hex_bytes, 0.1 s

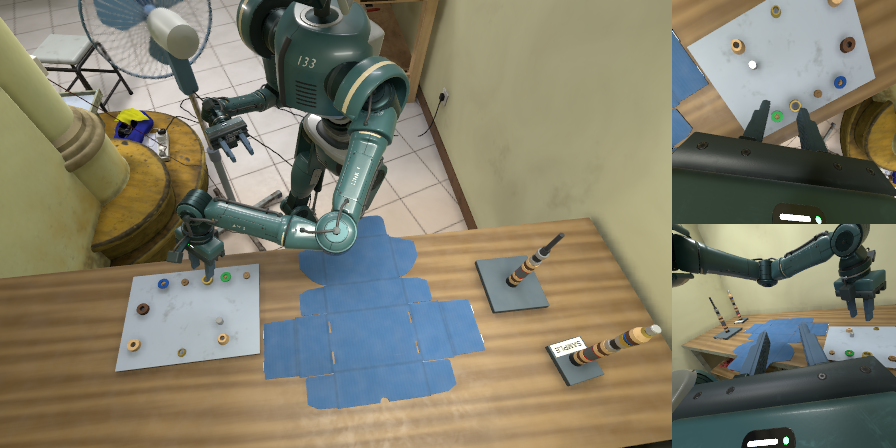R -250 724 694, 54 -1 -84, -84 -1 -54, 42. L -323 817 391, -17 96 -22, -83 -2 55, 39. Base. Camera 967, 1 84 54, 100 -1 0

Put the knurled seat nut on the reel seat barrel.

8008008008008008009E77BC8758F280F73C7CBA61800800800
